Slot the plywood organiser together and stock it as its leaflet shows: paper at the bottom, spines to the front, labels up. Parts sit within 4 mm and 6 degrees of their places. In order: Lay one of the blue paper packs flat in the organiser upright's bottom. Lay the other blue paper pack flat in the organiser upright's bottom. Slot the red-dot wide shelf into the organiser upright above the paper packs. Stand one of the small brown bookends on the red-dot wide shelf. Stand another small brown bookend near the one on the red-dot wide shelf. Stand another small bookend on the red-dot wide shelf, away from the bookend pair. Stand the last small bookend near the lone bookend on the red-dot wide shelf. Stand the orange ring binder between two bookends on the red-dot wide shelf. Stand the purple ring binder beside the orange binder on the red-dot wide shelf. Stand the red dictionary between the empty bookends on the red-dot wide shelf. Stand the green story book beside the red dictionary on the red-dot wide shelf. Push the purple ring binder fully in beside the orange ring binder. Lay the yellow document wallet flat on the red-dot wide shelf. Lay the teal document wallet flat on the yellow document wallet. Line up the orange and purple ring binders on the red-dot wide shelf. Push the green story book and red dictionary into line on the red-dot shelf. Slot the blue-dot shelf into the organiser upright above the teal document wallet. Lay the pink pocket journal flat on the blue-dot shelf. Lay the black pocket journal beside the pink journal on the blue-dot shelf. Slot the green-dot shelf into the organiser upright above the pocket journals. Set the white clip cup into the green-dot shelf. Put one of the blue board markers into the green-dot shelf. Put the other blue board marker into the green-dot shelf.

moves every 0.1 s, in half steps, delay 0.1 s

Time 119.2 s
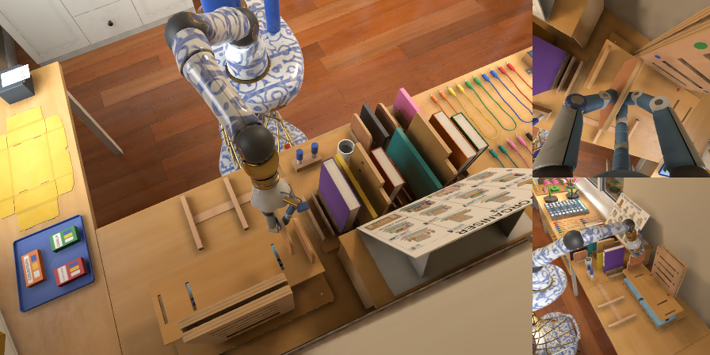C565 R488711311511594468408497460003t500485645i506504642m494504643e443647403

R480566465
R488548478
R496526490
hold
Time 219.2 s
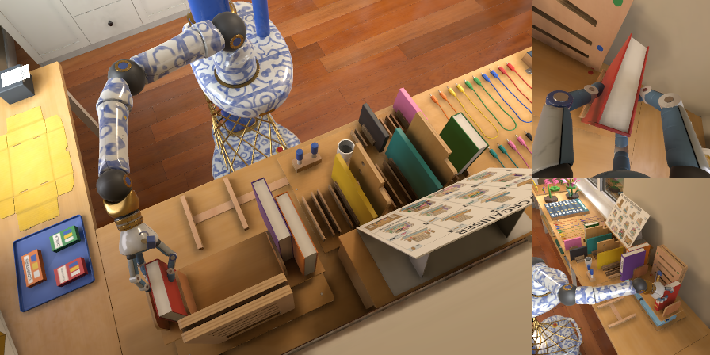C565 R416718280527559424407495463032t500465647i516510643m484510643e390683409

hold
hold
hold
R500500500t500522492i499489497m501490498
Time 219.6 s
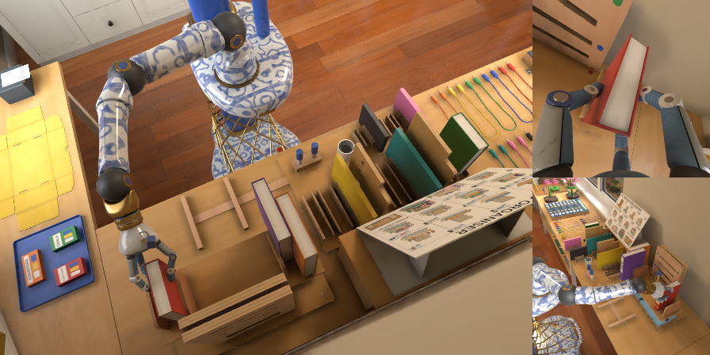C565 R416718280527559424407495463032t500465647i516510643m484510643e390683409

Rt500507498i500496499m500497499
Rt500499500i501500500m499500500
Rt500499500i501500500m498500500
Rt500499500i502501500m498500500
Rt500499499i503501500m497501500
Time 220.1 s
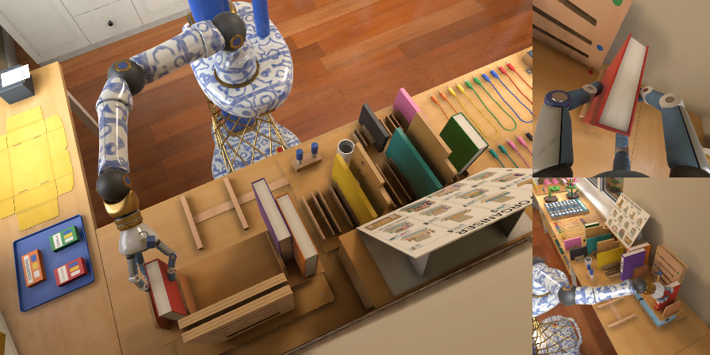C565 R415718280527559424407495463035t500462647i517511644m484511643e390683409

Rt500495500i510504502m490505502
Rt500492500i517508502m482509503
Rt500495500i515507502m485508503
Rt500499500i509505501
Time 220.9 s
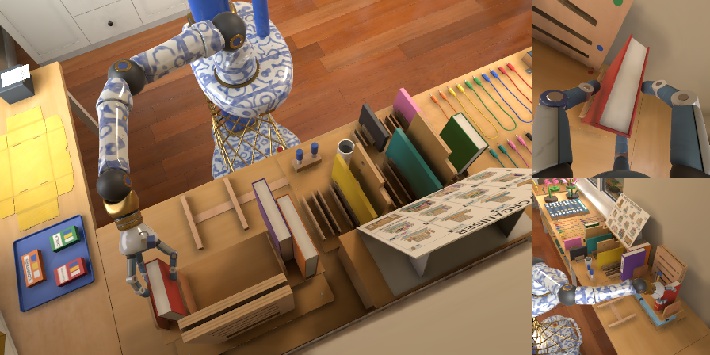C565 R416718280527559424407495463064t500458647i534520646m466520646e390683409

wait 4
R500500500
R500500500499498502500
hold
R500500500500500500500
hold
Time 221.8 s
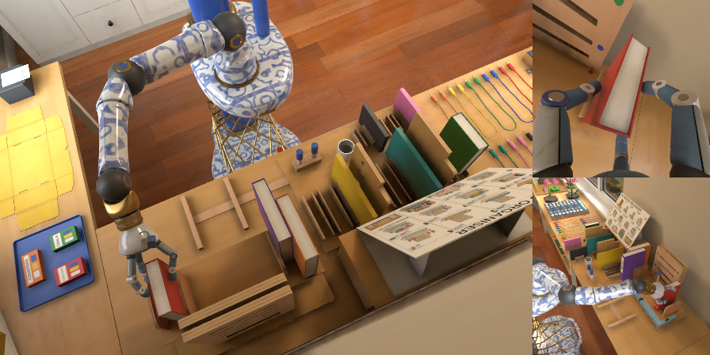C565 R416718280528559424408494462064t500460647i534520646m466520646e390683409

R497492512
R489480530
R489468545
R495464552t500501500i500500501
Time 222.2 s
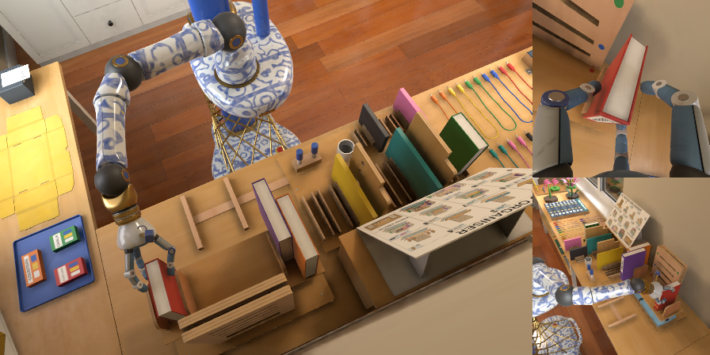C565 R414716284527559424407494463064t500460647i534520646m466520646e389681412

R520462554t500503499i498498500m502498500
R553462555t500506499i493496499m507496499
R579462549502498501500t500501500i500499500m500500501
R593462542t500498501i502501501
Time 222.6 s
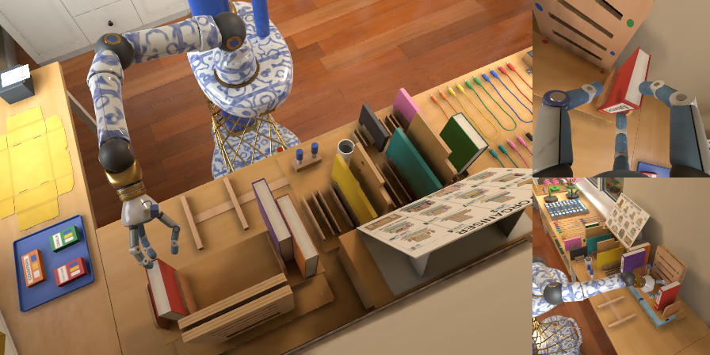C565 R421708296527559424407494463056t500464646i531518646m469518646e385672422

R600460531503498499500i503502501
R602458526
R603458519503498499500
R603458518
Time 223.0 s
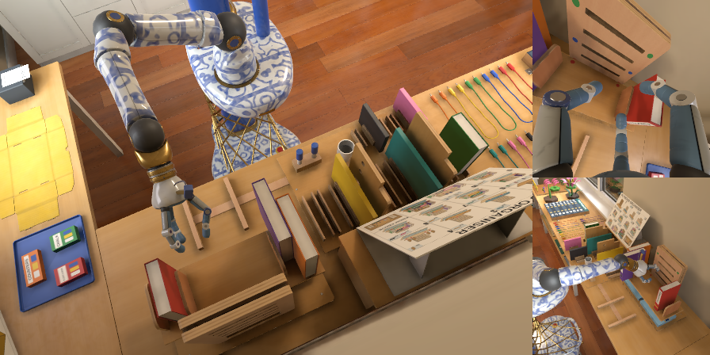C565 R438700302527560425407495462061t500461647i533519647m466520647e391657424

R605462514
R605464514
R607468515503498499500
R605472518
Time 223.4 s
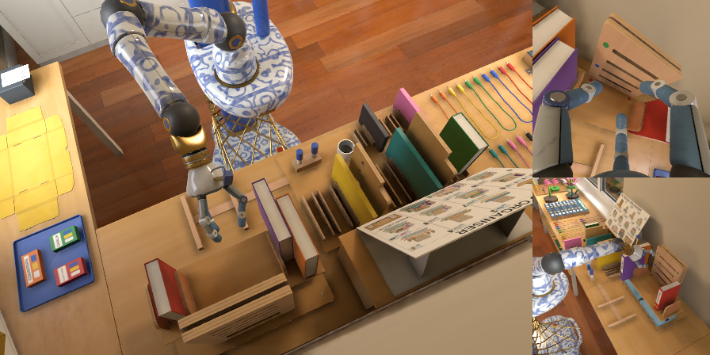C565 R463691305527560425408495462062t500461647i533519647m466520647e402645422

R606478521
R606482525502498501500
R607486530
R605490534503500499500
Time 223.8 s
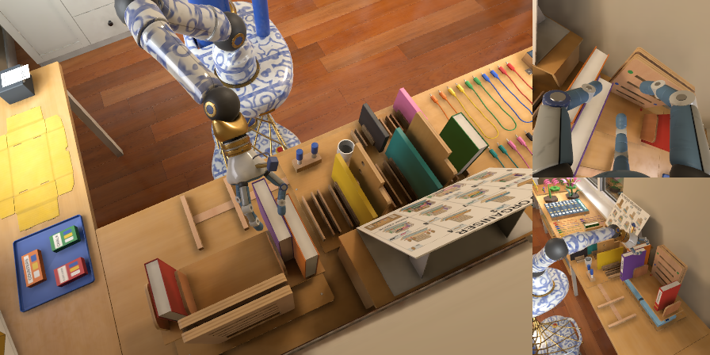C565 R485686310528562426408495461062t500461647i533519647m466520647e415637419

R605494540
R603496544
R600502547503498499500
R598506550
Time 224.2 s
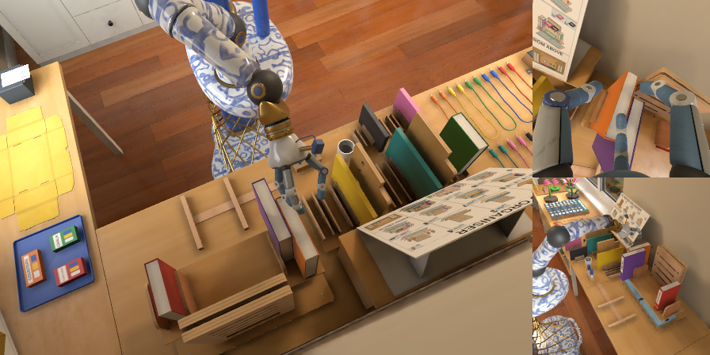C565 R507685318528562427408496462062t500461647i533519647m466520647e429631418

R597508552
R596508556502500501500e554494490
R595510558
R592514559503498499500
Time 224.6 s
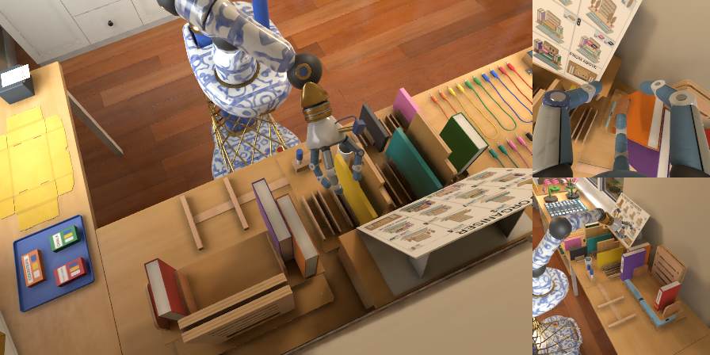C565 R527687329528563428408497461062t500461647i533519647m466520647e441628417

R591514562503498499500
R588516563
R586518564
R585518566503500499500e559514484
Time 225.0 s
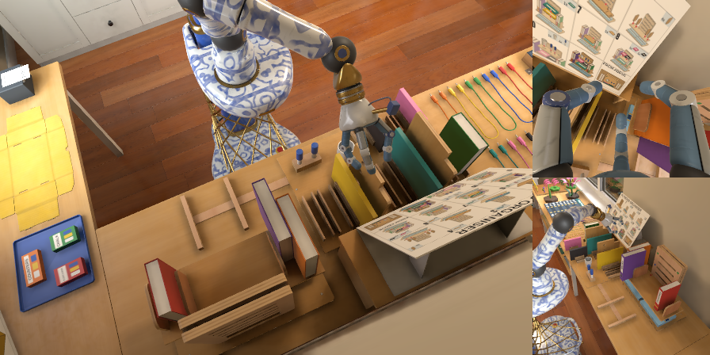C565 R547690342529564428408497461062t500461647i533519647m466520647e454628415

R584518568e560518482
R584520568503498499500
R583522570
R581522571502500501500
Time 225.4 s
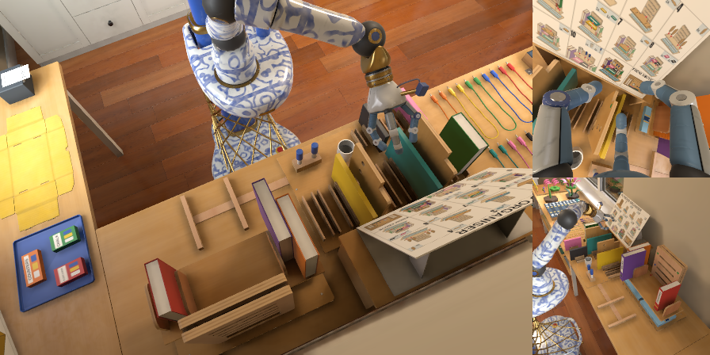C565 R565695357529564429408498460062t500461647i533519647m466520647e467631412

R581522571502500501500
R580524573
R578526572503498499500e574534501
R577528574e574538505
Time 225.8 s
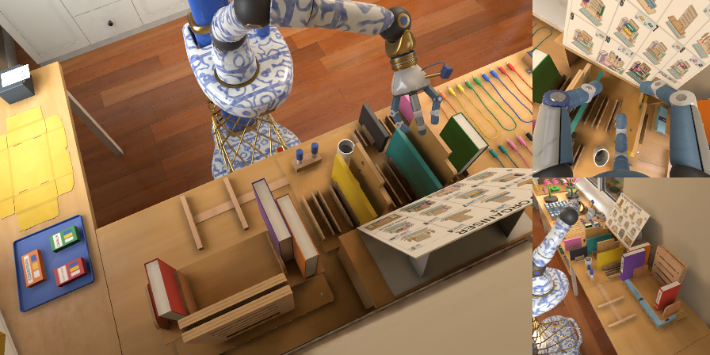C565 R582700372529565430408498460062t500461647i533519647m466520647e483636413

R575530573e577538513
R575532573
R572538572503500499500
R569546568
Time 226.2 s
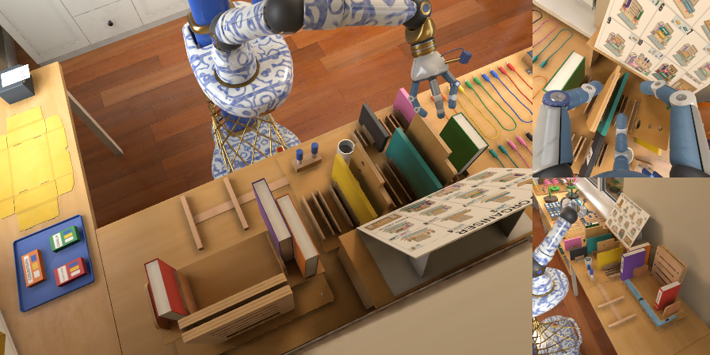C565 R598706387529566431408498460062t500461647i533519647m466520647e499644415

R566556565503498499500
R562566559
R554574551
R546578545503500499500
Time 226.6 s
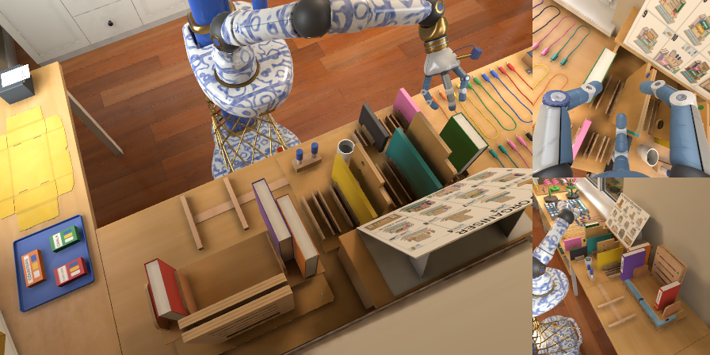C565 R612719400529567432409499460062t500461647i533519647m466520647e515655422

R537568540
R527552529
R516532520
hold
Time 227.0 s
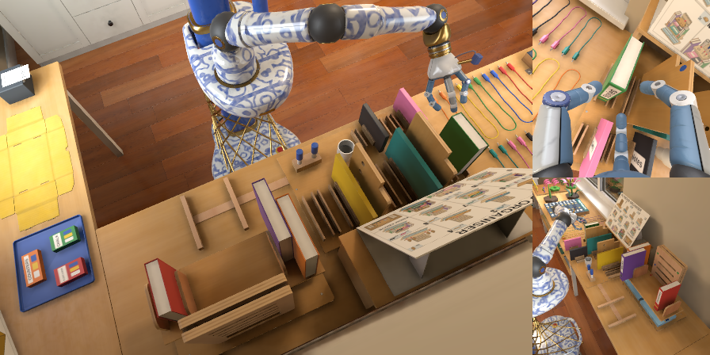C565 R618731408529568432408499460062t500461647i533519647m466520647e525666428

hold
hold
hold
R502500496
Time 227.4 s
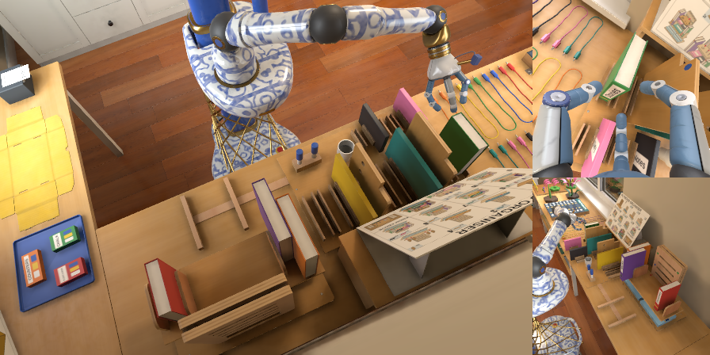C565 R619733408530567432409500460062t500461647i533519647m466520647e525667428

R503504477497500501500
R507510457495502502500
R512522451
R517534455
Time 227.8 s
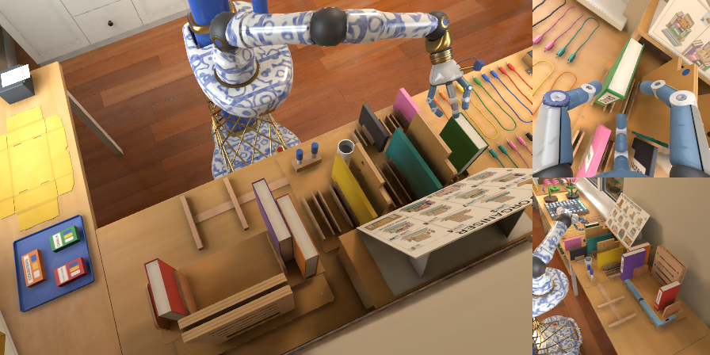C565 R620735403528566431408498460062t500461647i533519647m466520647e526669428

R518536458
R516534463
R511528470
R508522477
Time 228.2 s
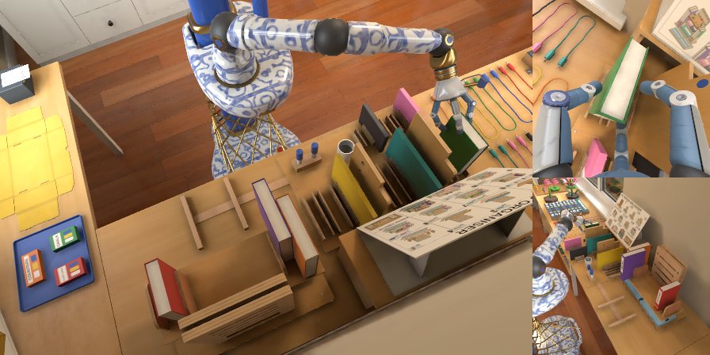C565 R623741395528566431408498460062t500461647i533519647m466520647e528676427

R505512487
hold
hold
R498498499t500503500i497498500m503498500
Rt500504499i496498499m504497499
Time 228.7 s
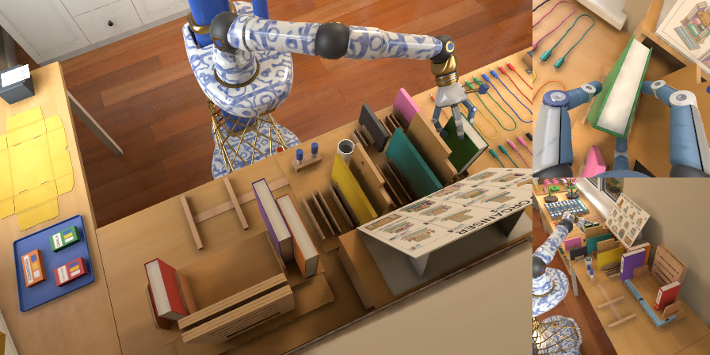C565 R625745392529566431408498460062t500461647i533519647m466520647e529680427

Rt500512497i486492496m514492496
R500500500t500501500i499499500m501499500
Rt500508498i491495497m509495497
Rt500499501i505502502m496502502
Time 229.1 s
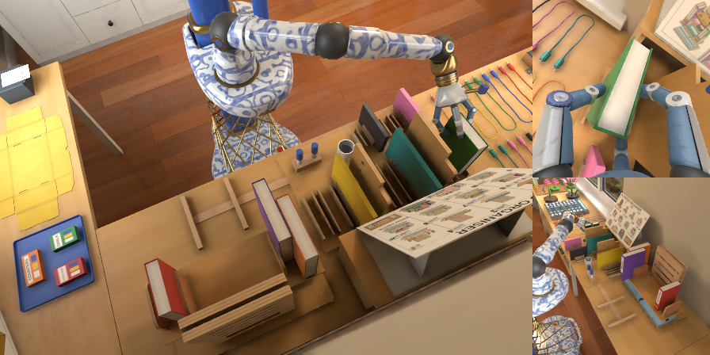C565 R625744392529566431408498460046t500467646i526515645m474515645e529679427

Rt500498500i501500501m499500501
Rt500507499i494495499m506496499
Rt500516495i482489492m518489492
Rt500521492i477486488m523487488
Rt500521492m519487490
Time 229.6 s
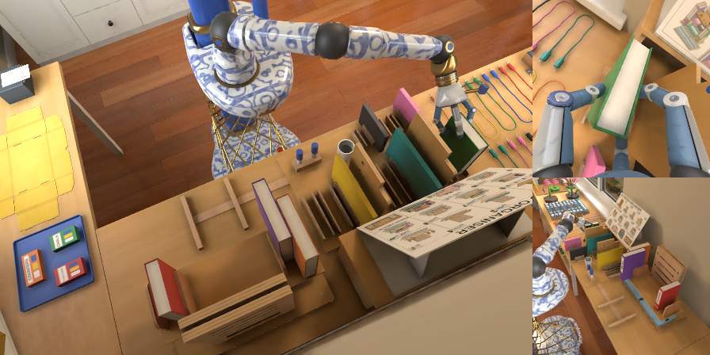C565 R625745392529566431408498460043t500467646i524514646m476514646e529679427

Rt500523491i488486493m512487493
Rt500524490i493486495m507486495
Rt500525489i493485494m506485494
Rt500524490i493484494m506484494
Ri494483493
Rm505483494
Ri495483494m504483494
hold
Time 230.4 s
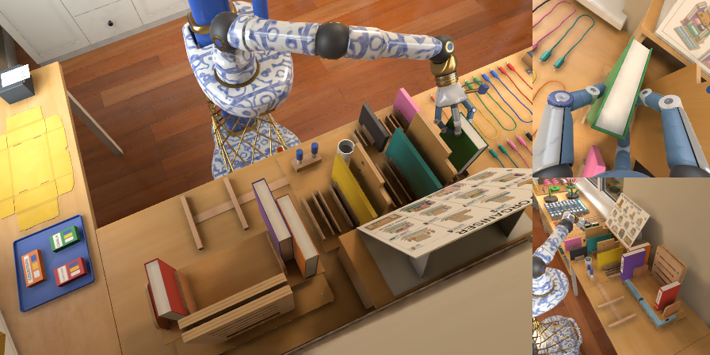C565 R625745392529566431408498460029t500467646i513512642m488512642e529679427

R500496500t500524490i496482494m503483494
R500478500
R500456500i498482495m502483495
R499438502
R499432502t500525489i498482494m501483495
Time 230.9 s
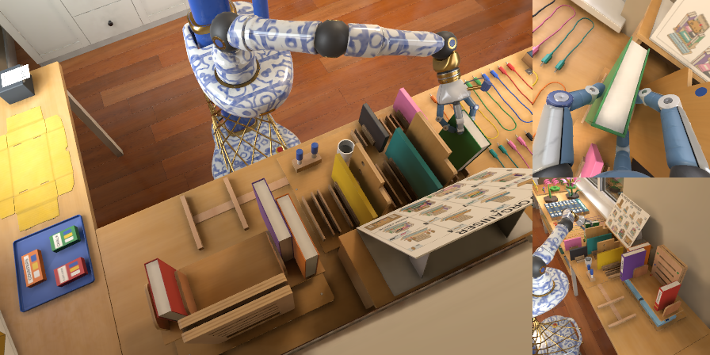C565 R625739392528566431408498460029t500466646i513511643m487511642e528678427

R501440503i499482494m500483496
R501452503
R499472502i501482495m499483496
Re498502495
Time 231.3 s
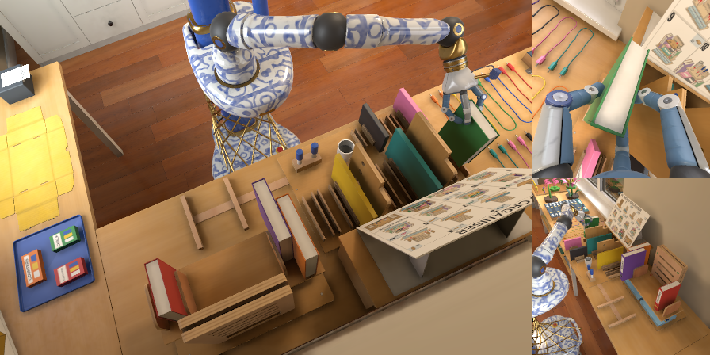C565 R625729392528567431408498460029t500465646i513511643m487510642e527672428

hold
hold
hold
hold
hold
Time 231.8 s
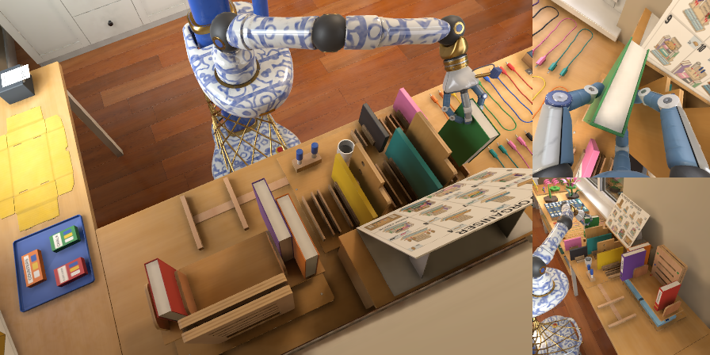C565 R625728392528566431408498460029t500465646i513510643m487510642e527673427

R493470495t500527489m498484497
R488440488
R482412481
R478400475
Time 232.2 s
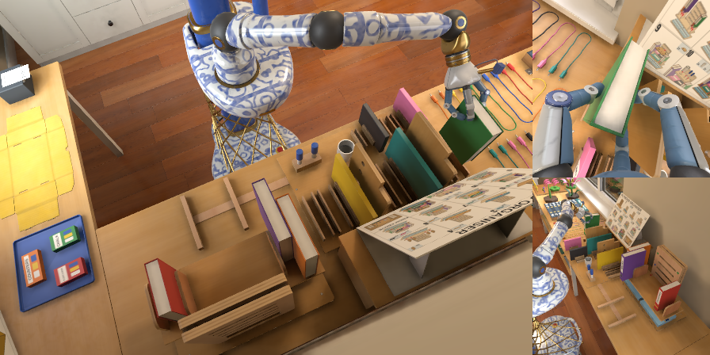C565 R623721390528566431408498460030t500465646i513510643m486510642e525670426

R471394470
R464396467498502499500
R458400465498506499500
R454402465498508499500
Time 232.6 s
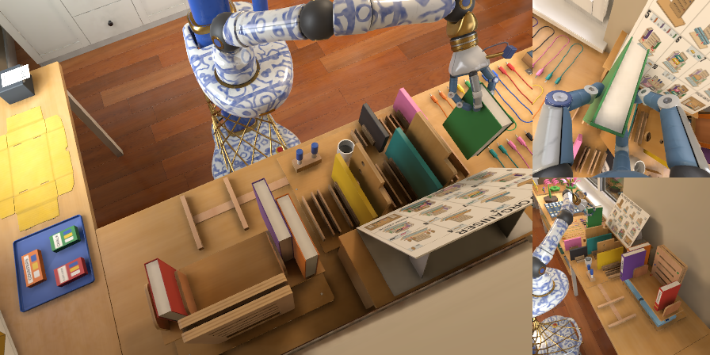C565 R617700384528566430408498461030t500465646i513510643m486510642e519659424

R449406461498508499500
R444410459498510499500t500528488i502483496
R436418456500512500500
R433424454500514500500
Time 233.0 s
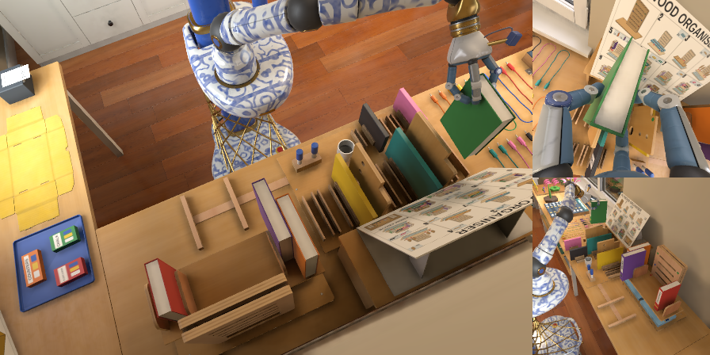C565 R606681375523566429406498467030t500465646i513510643m486510642e512651423

R427430452498514499500
R423434452498514499500
R419440450498516499500
R417446450498516499500
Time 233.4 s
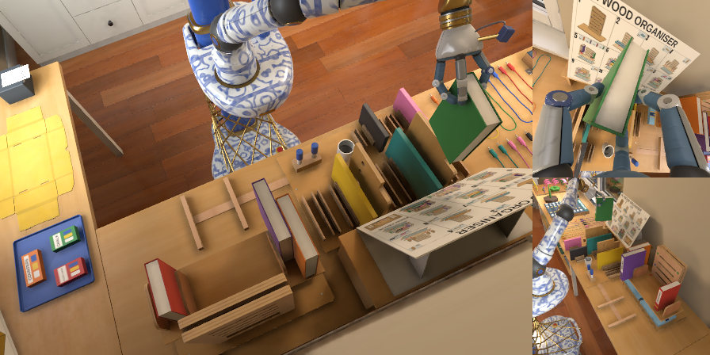C565 R590667365516566427403498477030t500465646i513510643m486510642e502643420

R413452448498516499500
R411456449500514500500
R408460450500514500500
R408466450498512499500
